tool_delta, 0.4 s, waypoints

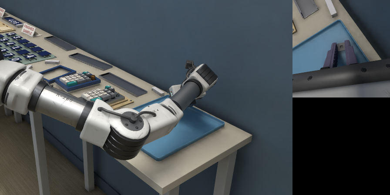R 121 570 1104, -26 70 66, 93 0 37, 17. Base. Camera 593, 1 45 89, 100 -3 0

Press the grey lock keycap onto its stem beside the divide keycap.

R506499493501494499495 B500500500
